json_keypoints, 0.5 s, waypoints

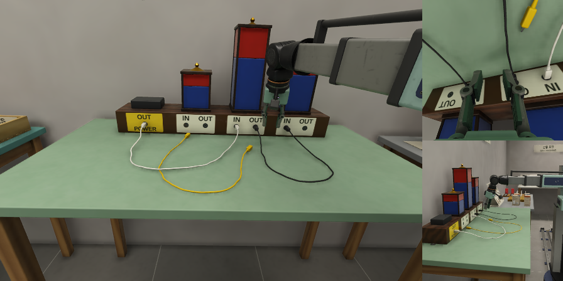R 197 -707 92, -8 -28 -96, 96 -28 0, 34. Camera 430 -9 310, -3 -92 -39, -100 2 3
{"arm": {"points": [207.6, -673.3, 206.2, 171.6, -699.7, 91.6, 223.4, -714.7, 91.5]}}

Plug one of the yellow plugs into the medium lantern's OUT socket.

{"arm": {"points": [303.7, -616.6, 188.7, 262.7, -632.8, 73.9, 308.9, -660.6, 74.0]}}
